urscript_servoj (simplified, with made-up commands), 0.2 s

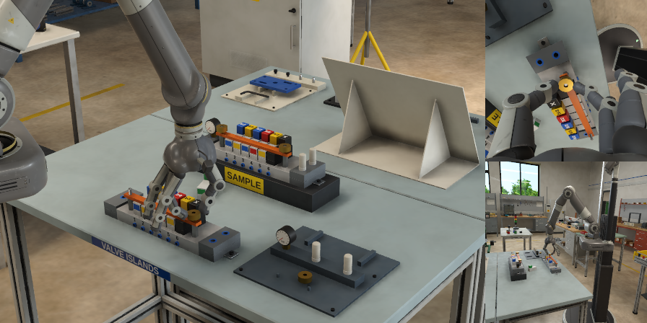R joints -14 33 -29 128 26 31 133, 465 -87 101, 0 -1 -100, -100 5 0, 26, tips 0 -26 176, 30 96 176, 0 23 178, -30 94 176. Torso joints 881. Base. Camera -143 -1549 938, 41 81 -42, 89 -46 -2
servoj([-0.2479, 0.5759, -0.5069, 2.2271, 0.4597, 0.5494, 2.3168])
rq_move(211)
set_thumb([0.000, -0.026, 0.176])
set_index([0.030, 0.096, 0.176])
set_middle([0.000, 0.023, 0.178])
set_ring([-0.030, 0.094, 0.176])
set_torso([0.881])
set_base([0.000, 0.000, 0.0000])

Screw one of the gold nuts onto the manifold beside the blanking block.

servoj([-0.1431, 0.5392, -0.3939, 2.2247, 0.3230, 0.5314, 1.9588])
rq_move(206)
set_thumb([0.000, -0.028, 0.176])
set_middle([0.000, 0.024, 0.177])
set_base([0.000, 0.000, -0.0006])
